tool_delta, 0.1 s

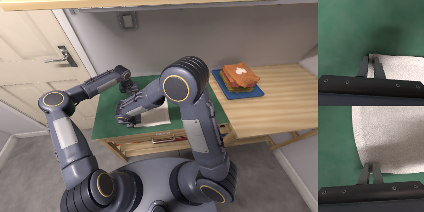R -152 634 325, -3 97 23, 99 0 12, 8. L -182 636 544, 6 99 15, 99 -8 11, 12. Base. Head -7 54. Camera 1451, 0 81 58, 100 0 0

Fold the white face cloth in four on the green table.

R499501502499500500497 L499502503501500500494
